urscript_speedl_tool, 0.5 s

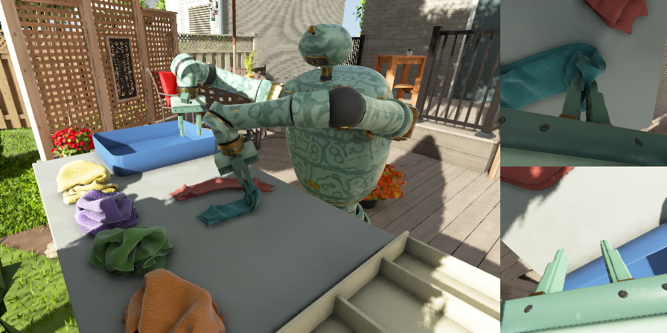R -203 283 963, 0 100 0, -95 0 -33, 46. L -2 371 724, 33 94 6, 93 -34 14, 8. Base. Camera 1232, 0 39 92, 100 -1 0

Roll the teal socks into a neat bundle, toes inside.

speedl(in_tool([0.000, 0.000, 0.000, 0.00, 0.00, 0.00]), a=5) # right
rq_move(149) # right
speedl(in_tool([-0.019, -0.043, 0.015, -0.19, 0.07, -0.21]), a=5) # left
rq_move(244) # left
set_base([0.000, 0.000, 0.000])
